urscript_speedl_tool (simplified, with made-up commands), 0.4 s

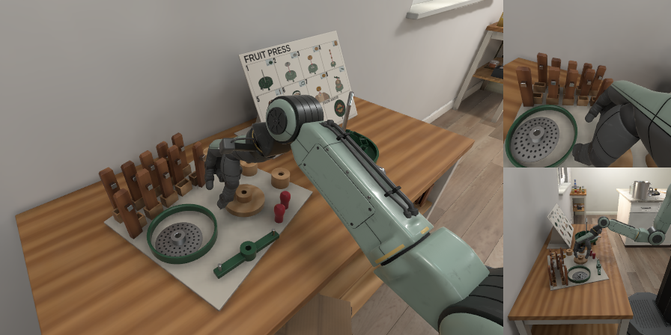R -81 418 453, -30 94 -16, -48 0 88, 28, tips 19 24 148, 20 89 150, 8 53 89, -13 49 80. Base. Camera 518, -1 61 79, 100 1 0

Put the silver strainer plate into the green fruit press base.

speedl(in_tool([0.150, -0.018, 0.157, 0.04, -0.01, -0.09]), a=5)
rq_move(193)
set_thumb([0.000, 0.000, 0.000])
set_index([0.000, 0.000, 0.000])
set_middle([0.000, 0.000, 0.000])
set_ring([0.000, 0.000, 0.000])
set_base([0.000, 0.000, 0.000])
